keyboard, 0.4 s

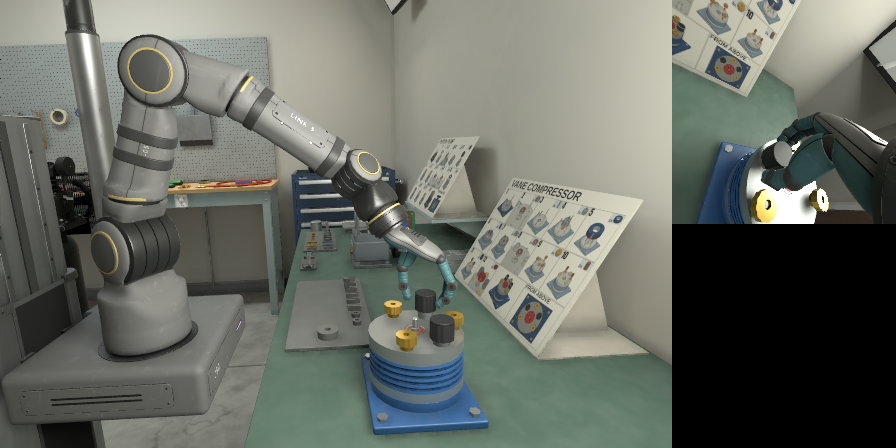R 127 237 575, -1 100 1, 87 1 -49, 40, tips 13 13 104, 20 66 105, 5 66 105. Base. Camera 368, -1 20 98, 100 4 0

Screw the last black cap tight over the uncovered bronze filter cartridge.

> w1 q35
